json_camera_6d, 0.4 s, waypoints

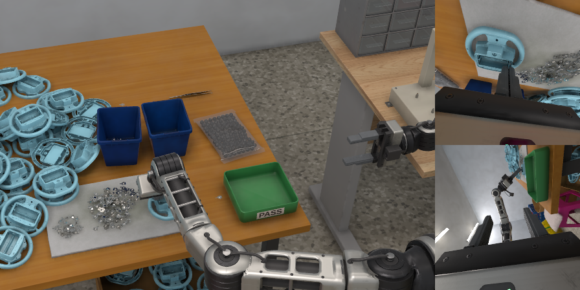R 324 13 1760, -96 17 -24, -3 74 67, 60. L -143 120 1750, -17 33 93, -96 17 -24, 1. Camera 1304, 3 -75 -66
{"right": {"position": [0.324, 0.013, 1.760], "rotation": [-0.294, -0.646, 0.705, -0.034, 0.744, 0.668], "gripper": 0.060}, "left": {"position": [-0.143, 0.120, 1.750], "rotation": [0.233, 0.930, -0.285, -0.957, 0.167, -0.236], "gripper": 0.001}}

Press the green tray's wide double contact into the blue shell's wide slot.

{"right": {"position": [0.324, 0.014, 1.760], "rotation": [-0.294, -0.646, 0.705, -0.034, 0.744, 0.668], "gripper": 0.060}, "left": {"position": [-0.143, 0.119, 1.749], "rotation": [0.231, 0.930, -0.285, -0.958, 0.166, -0.234], "gripper": 0.000}}
